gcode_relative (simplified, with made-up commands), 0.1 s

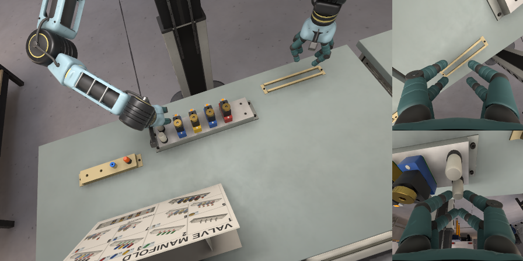R 408 -216 96, -43 5 -90, -13 -99 0, 16, tips 19 -15 131, 19 17 132, -19 7 128, -19 -5 128. L 415 299 172, 1 0 -100, -67 -74 0, 35, tips 18 26 131, 19 -26 131, -19 -26 131, -19 26 131. Base. Camera 834 -110 763, -45 1 -89, 29 95 -14

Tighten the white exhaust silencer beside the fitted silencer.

T1 G91 G1 X2.3 Y1.7 Z0.0 A0.3 B-0.2 C-11.8 S1.3
T2 G91 G1 X0.0 Y0.0 Z0.0 A0.0 B0.0 C0.0 S35.5
